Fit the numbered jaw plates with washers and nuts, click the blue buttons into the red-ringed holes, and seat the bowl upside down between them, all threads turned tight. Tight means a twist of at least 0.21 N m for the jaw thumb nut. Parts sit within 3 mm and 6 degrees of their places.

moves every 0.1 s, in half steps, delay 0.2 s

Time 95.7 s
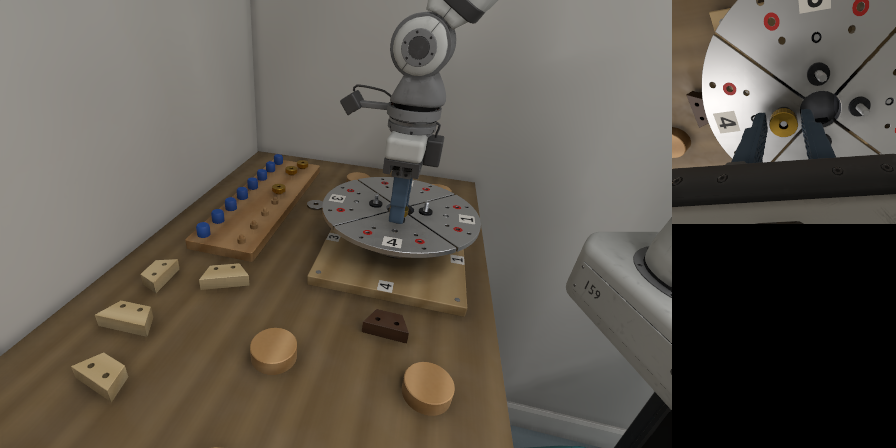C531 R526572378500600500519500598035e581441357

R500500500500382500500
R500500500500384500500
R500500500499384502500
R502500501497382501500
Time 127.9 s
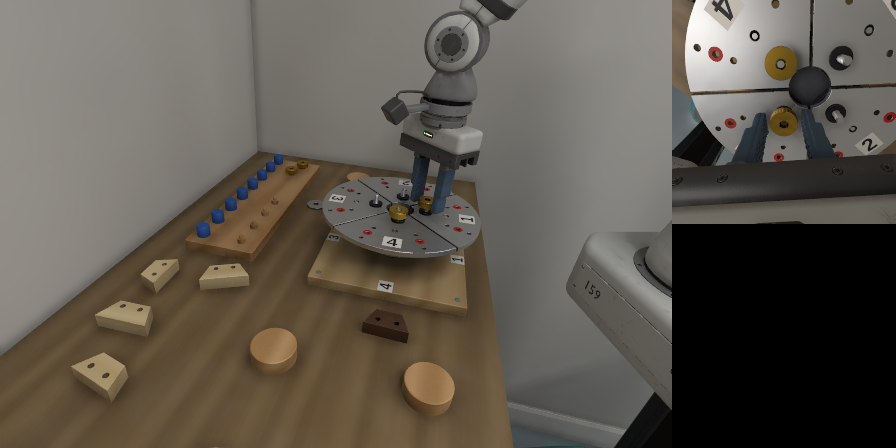C531 R538571385500600500436500577035e588438359

R500500500499384502500
R500500500499382502500
R502500501500382500500
R500500500500382500500
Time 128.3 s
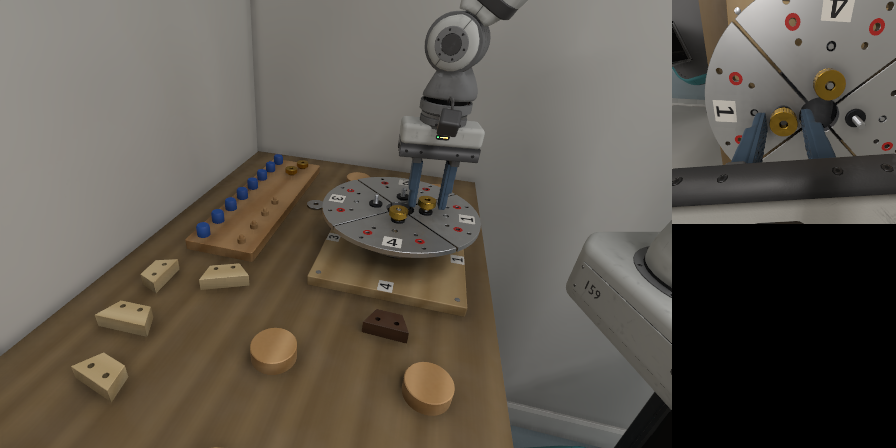C531 R538571385499600500400499499035e588438359

R500500500500392500500
R500500500500432500500
hold
R500498500500496500500
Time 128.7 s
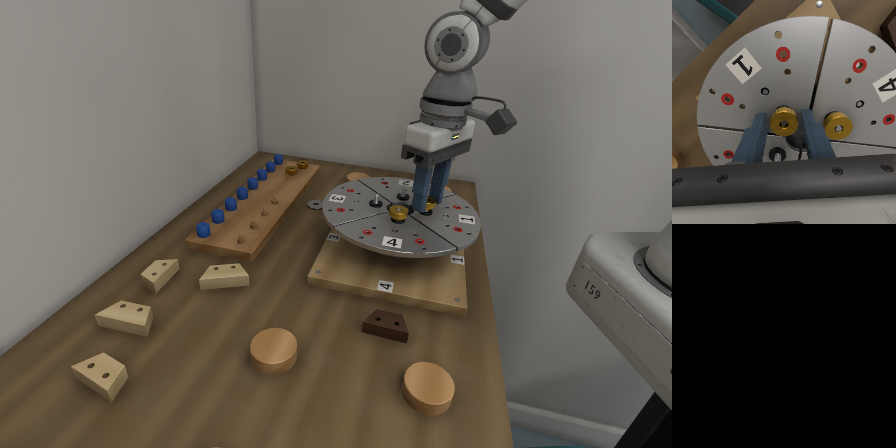C531 R538571385500600500432500426035e588438359

hold
hold
R500500500500508500465
R500500500500522500500
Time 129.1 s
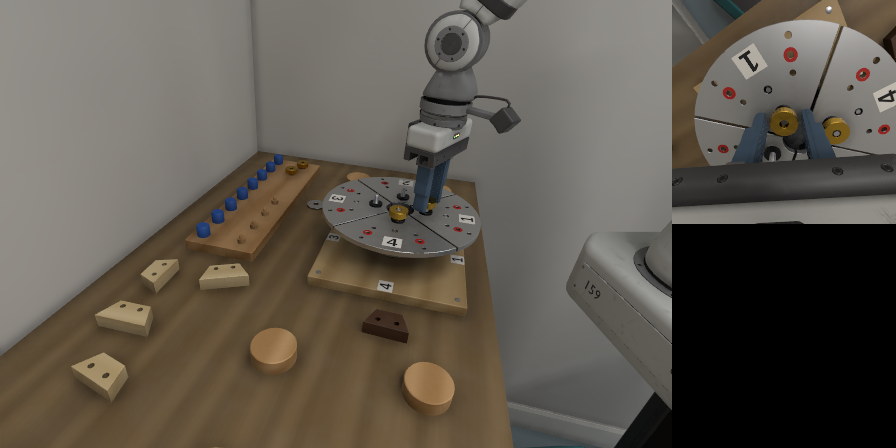C531 R538571385500600500436500423035e588438359

R500500500500558500500
R500500500500596500500
R500500500500614500500
R500500500500618500500
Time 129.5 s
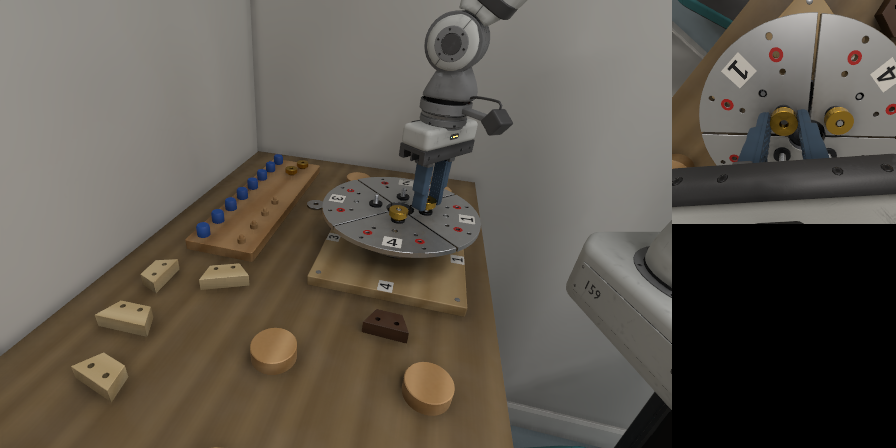C531 R538571385500600500415500447027e588438359

R500500500500618500500
R500500500500616500500
R500500500501616498500
R500500500501618498500
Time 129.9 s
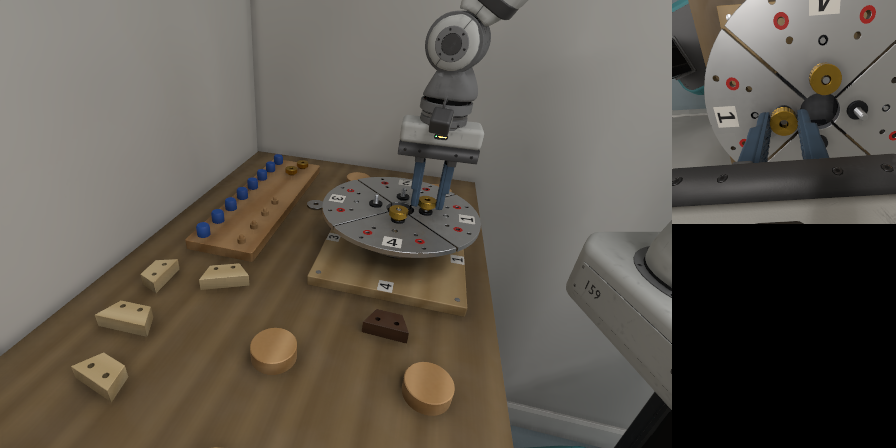C531 R538571385500600500405500532027e588438359

R500500500500618500500
R500500500500618500500
R500500500500618500500
R500500500500618500500
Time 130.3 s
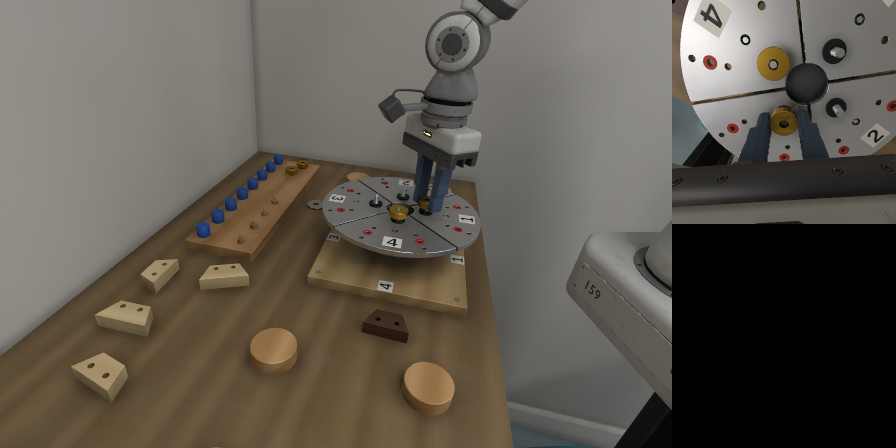C531 R538571385500600500465500594027e588438359

R500500500500618500500
R500500500500618500500
R500500500500618500500
R500500500500616500500
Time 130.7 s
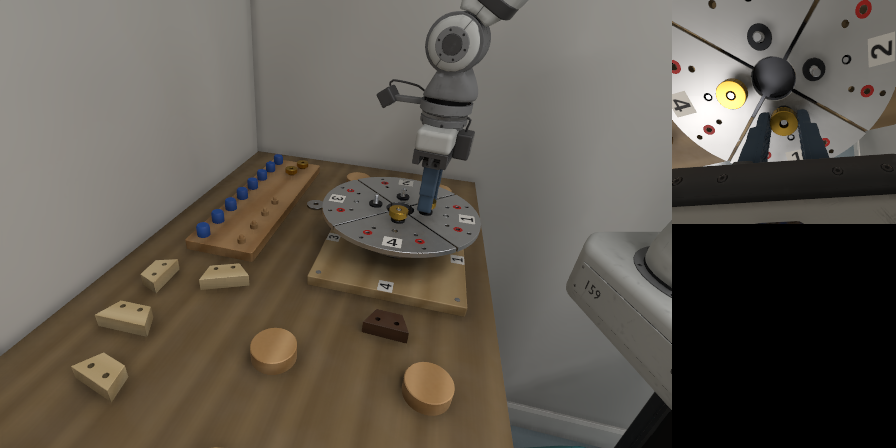C531 R538571385500600500551500586027e588438359

R500500500500616500500
R500500500500618500500
R500500500500618500500
R500500500500618500500
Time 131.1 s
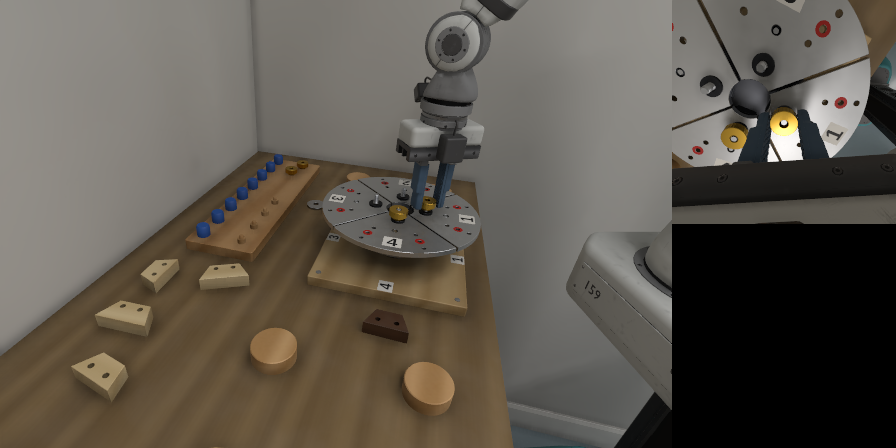C531 R538571385500600500599500515027e588438359

R500500500500618500500
R500500500500618500500
R500500500498616499500
R500500500498616499500
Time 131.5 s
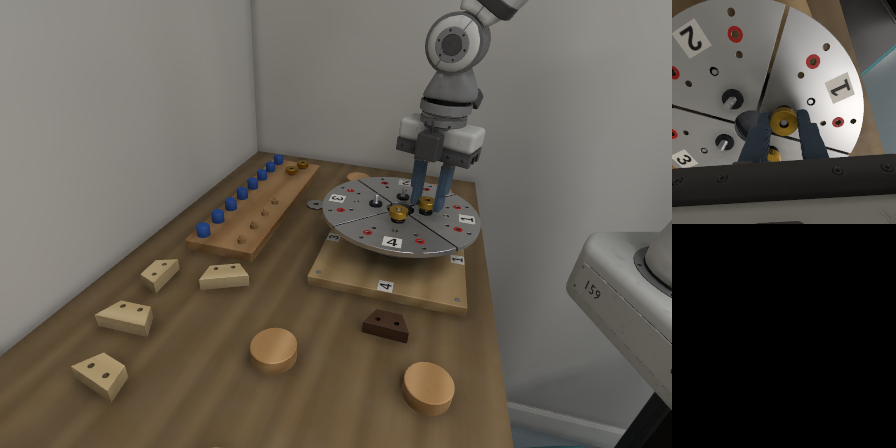C531 R538571385500600500574500433027e588438359

R500500500500618500500
R500500500500610500500
R500500500498568499500
R500500500498524499500
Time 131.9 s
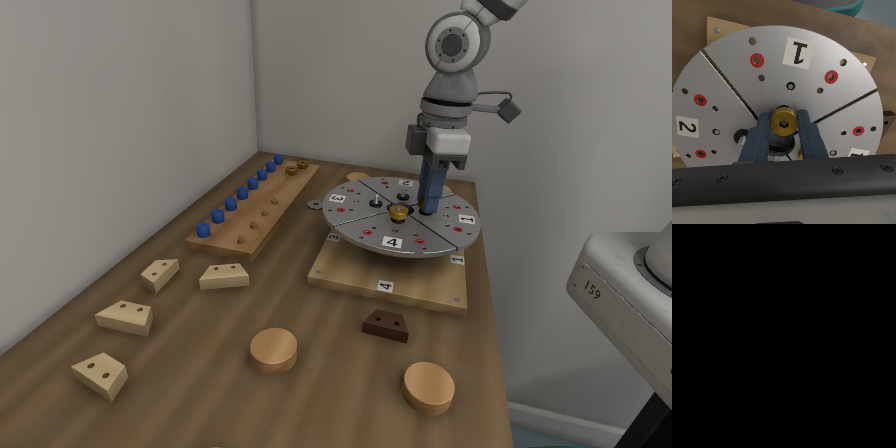C531 R538571385499600500496500400027e588438359

R500500500500504500500
hold
hold
R500500500500494500510
R500500500500480500508
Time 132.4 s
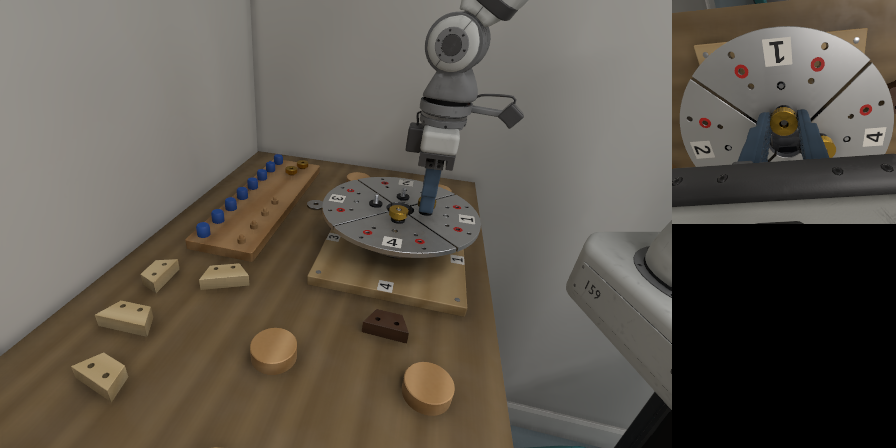C531 R538571385500600500476500403027e588438359

R500500500500442500500
R500500500500404500500
R500500500500386500500
R500500500500382500500
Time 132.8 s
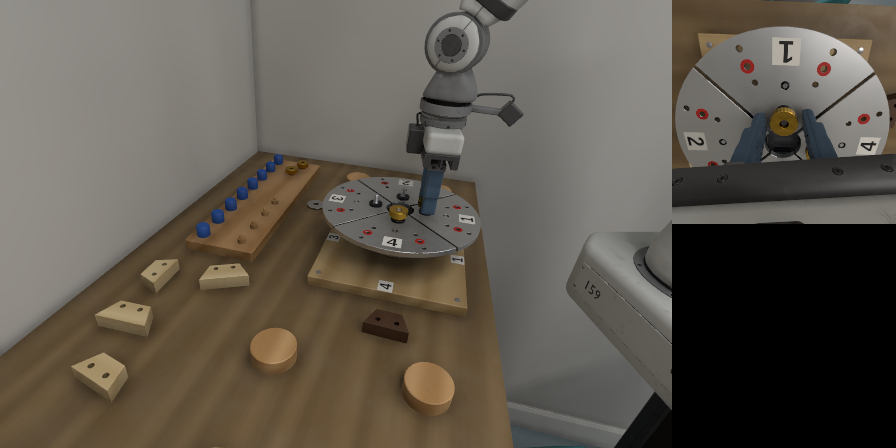C531 R538571385500600500497500400035e588438359

R500500500500382500500
R502500501498382499500
R502500501498382499500
R500500500499384502500
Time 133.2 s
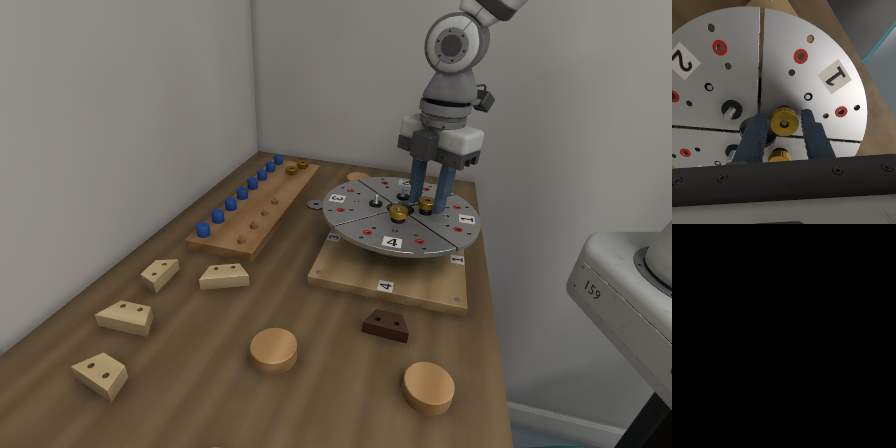C531 R538571385500600500574500433035e588438359

R500500500499384502500
R500498500500382500500
R500500500500382500500
R500500500500382500500
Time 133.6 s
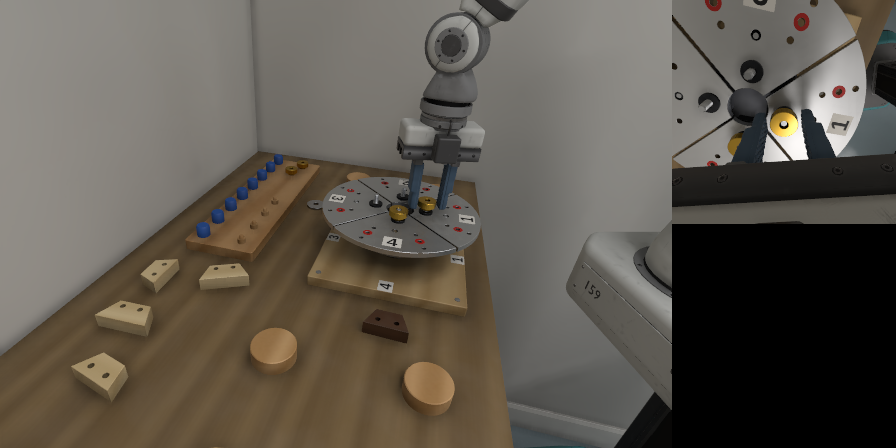C531 R538571385500600500599500515035e588438360

R500500500500382500500
R500500500500382500500
R500500500500384500500
R500500500500384500500
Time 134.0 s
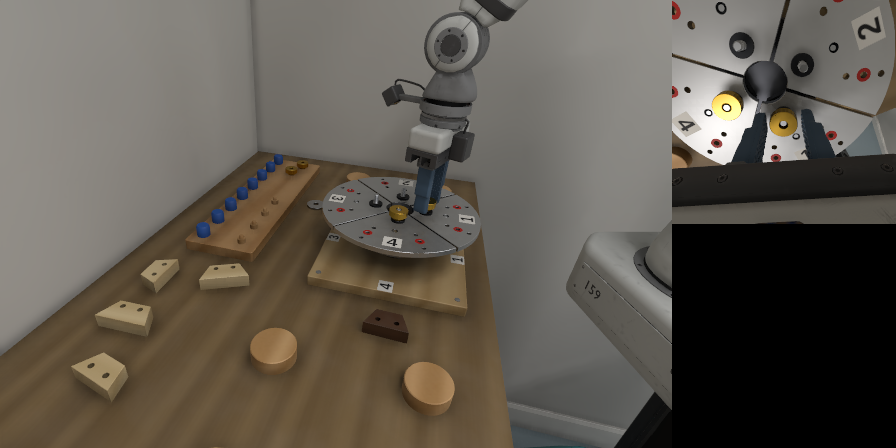C531 R538571385500600500550500587035e588438360

R500498500500382500500
R500498500500382500500
R500500500499382502500
R500500500499382502500
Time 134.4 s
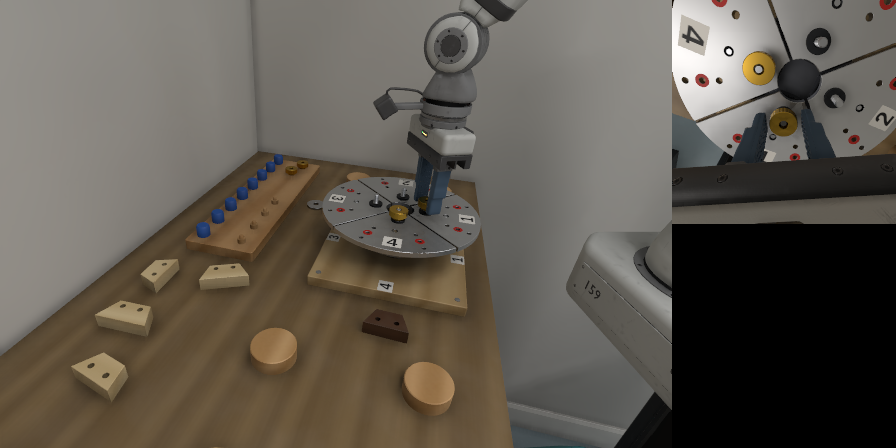C531 R538571385500600500465500593035e588438359

R500500500500384500500
R500500500500384500500
R500500500500382500500
R502500501500382500500
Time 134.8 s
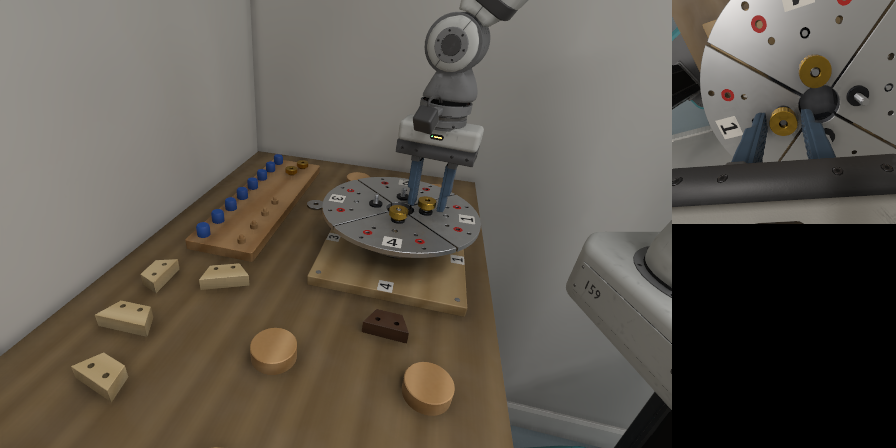C531 R538571385500600500405500532035e588438359

R500500500500382500500
R500500500500390500500
R500500500499432502500
R500498500499476502500
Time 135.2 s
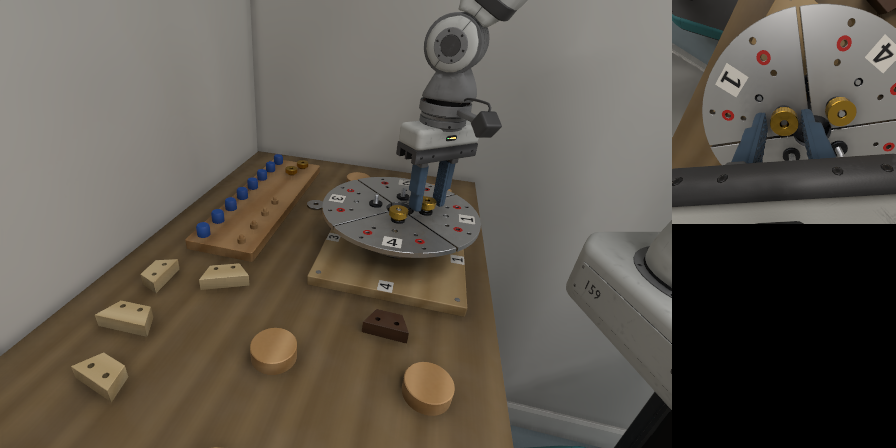C531 R538571385500600500416500446035e588439360

hold
R500500500
R500500500500502500465
R500500500500508500500
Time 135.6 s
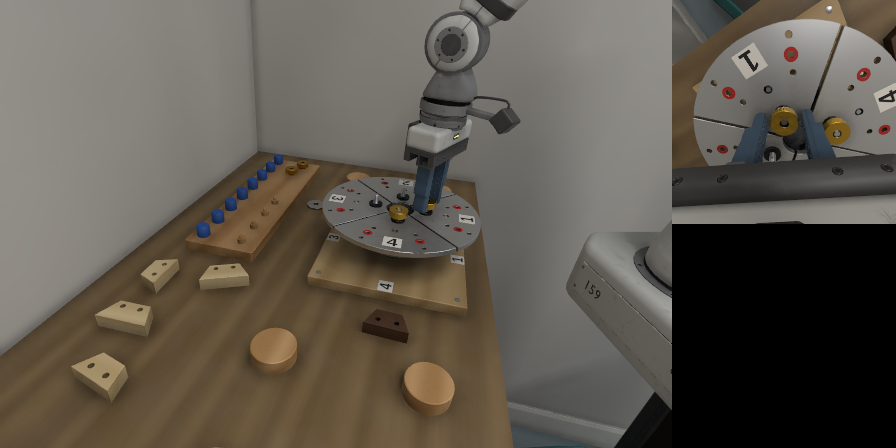C531 R538571385500600500436500423035e588438360

R500500500500520500500
R500500500501558498500
R500500500501598498500
R500500500500614500500
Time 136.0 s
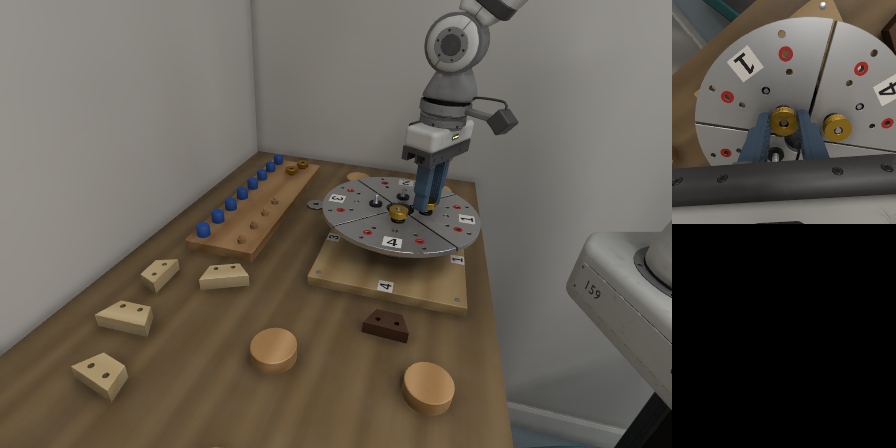C531 R538571385500600500427500432027e588438360

R500500500500616500500
R500500500500618500500
R500500500501618498500
R500500500501618498500
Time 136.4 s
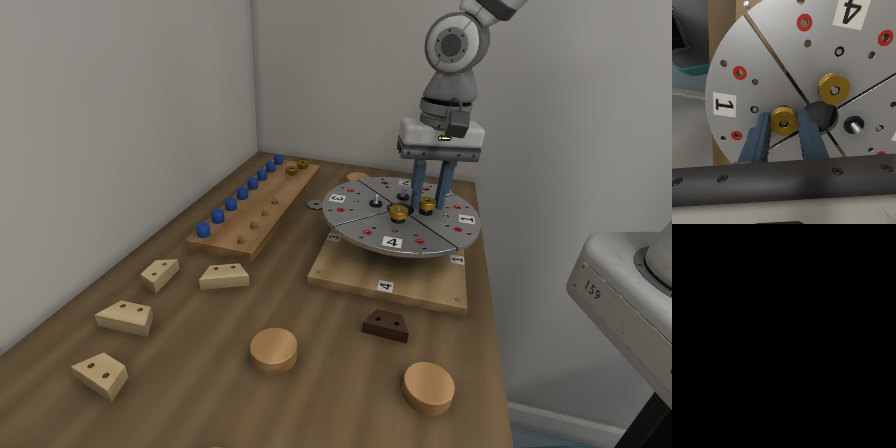C531 R538571385500600500401500510027e588438360

R500500500500618500500
R500500500500618500500
R500500500500618500500
R500500500500618500500
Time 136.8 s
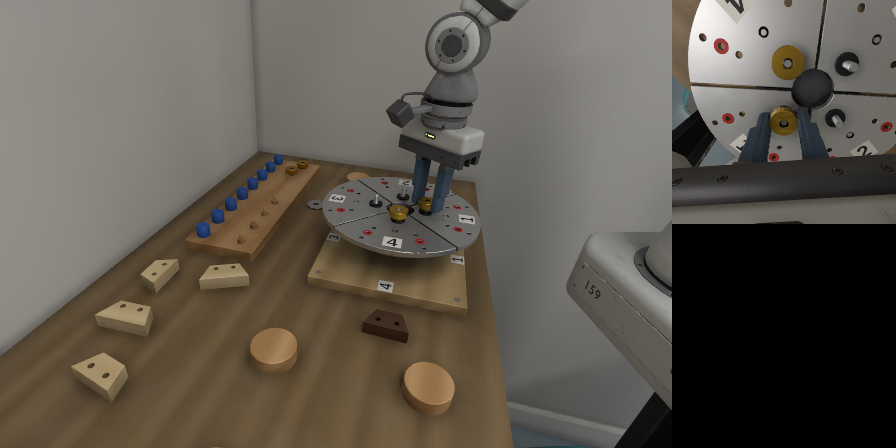C531 R538571385500600500445500584027e588438359

R500500500500618500500
R499500502500618500500
R499500502500618500500
R499500502500618500500
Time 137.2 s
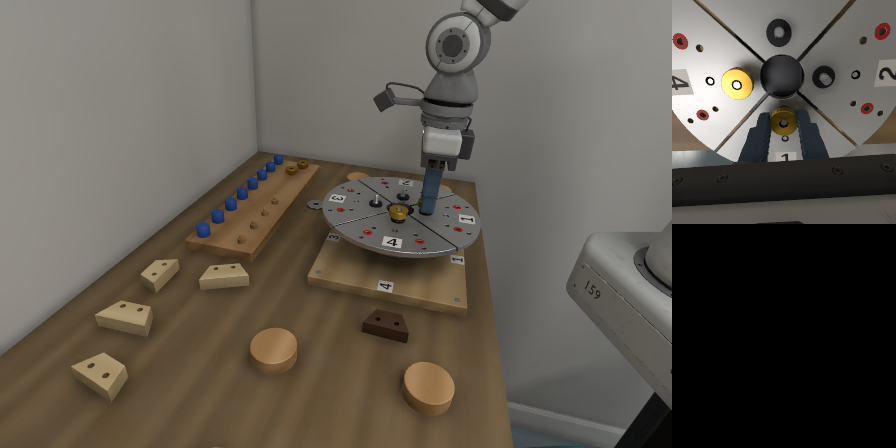C531 R538571385500600500531500595027e588438359

R499500502500618500500
R499500502500618500500
R499500502500618500500
R499500502500618500500
